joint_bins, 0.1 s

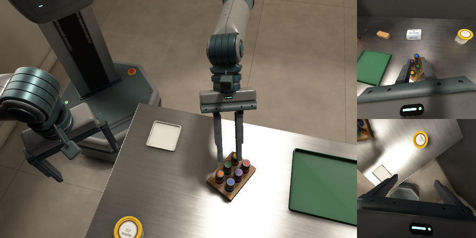R joints 94 22 -78 73 -91 104 -128, 711 -130 188, 0 0 -100, 0 -100 0, 128. L joints 75 37 -69 85 62 -58 21, 847 178 119, 63 -32 -71, -45 -89 0, 35. Torso joints 582. Camera 1070 -43 803, -48 21 -85, 50 87 -7

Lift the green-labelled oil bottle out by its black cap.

128 128 128 128 128 128 128 255 126 128 128 127 127 130 128 70 128
